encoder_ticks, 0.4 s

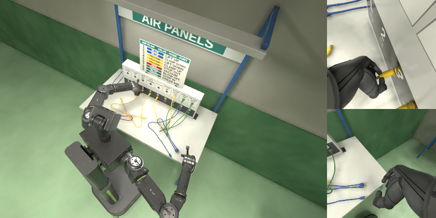R joints 74 105 -72 127 89 -61 85, 390 -376 1049, 10 61 -78, 65 -64 -42, 14, tips 14 21 90, 14 58 91, 5 37 62, -9 34 56, -18 33 50. L joints 74 44 -93 58 76 -50 145, 677 355 866, 63 -46 -62, 18 -69 70, 0, tips 14 -33 89, 16 -46 91, 6 -37 53, -9 -36 48, -18 -35 43. Torso joints 739. Base. Camera -119 -470 2212, 49 33 -81, 67 -74 10
2894,3241,1225,3496,3062,1349,3014,14,14,21,90,14,58,91,5,37,62,-9,34,56,-18,33,50,2888,2552,989,2710,2917,1477,3694,0,14,-33,89,16,-46,91,6,-37,53,-9,-36,48,-18,-35,43,739,0,0,2048

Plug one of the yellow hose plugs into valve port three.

2894,3243,1224,3498,3062,1350,3014,14,14,20,91,14,58,92,5,37,62,-9,34,55,-18,33,50,2895,2582,990,2754,2906,1471,3707,7,14,-23,90,14,-56,91,6,-37,59,-8,-34,53,-17,-33,49,740,0,0,2048
